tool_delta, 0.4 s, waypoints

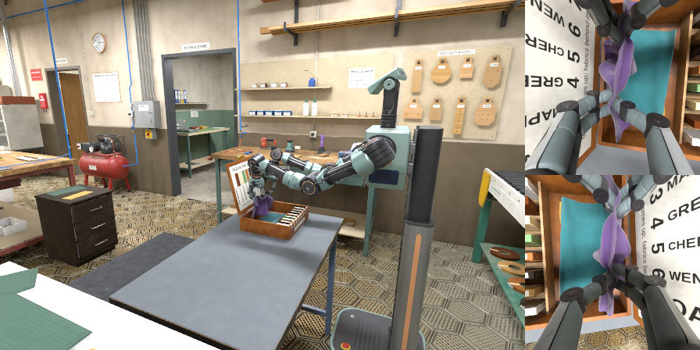R 18 508 1601, -28 94 -22, -89 -17 42, 0, tips 0 -5 146, 12 8 148, -12 7 148. L -34 507 1511, -2 94 33, 89 17 -43, 0, tips 0 5 143, 12 -7 145, -12 -6 145. Base. Camera 1458, 0 24 97, 100 0 0

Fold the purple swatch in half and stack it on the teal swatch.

R514498514499500500500t500516492i500487494m500488494 L480499502501500500500t500493497i500507497m500506497 B500500500
